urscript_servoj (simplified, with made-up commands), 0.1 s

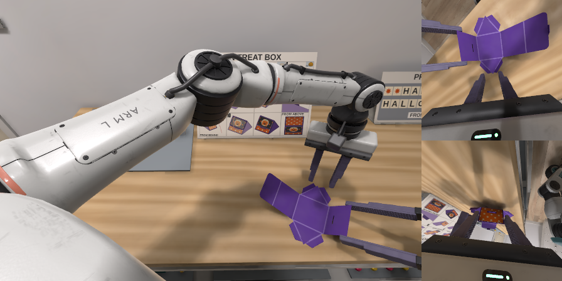R joints 42 54 -51 94 -68 59 99, 481 -130 51, 10 82 -57, -98 -2 -20, 75. L joints 94 -8 -111 41 113 -74 47, 572 -53 58, 0 -11 -99, -2 99 -11, 39. Torso joints 356. Base. Head 31 43. Camera 141 42 500, 63 38 -68, 52 -86 0
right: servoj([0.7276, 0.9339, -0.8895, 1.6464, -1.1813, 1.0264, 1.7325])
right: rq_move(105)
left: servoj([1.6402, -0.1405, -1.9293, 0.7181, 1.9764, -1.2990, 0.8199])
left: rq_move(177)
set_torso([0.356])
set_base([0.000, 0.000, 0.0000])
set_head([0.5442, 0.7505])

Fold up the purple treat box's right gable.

right: rq_move(115)
left: servoj([1.6117, -0.0023, -1.8531, 0.8344, 2.0001, -1.1840, 0.7751])
left: rq_move(254)
set_base([0.000, 0.000, 0.0001])
set_head([0.5430, 0.7506])
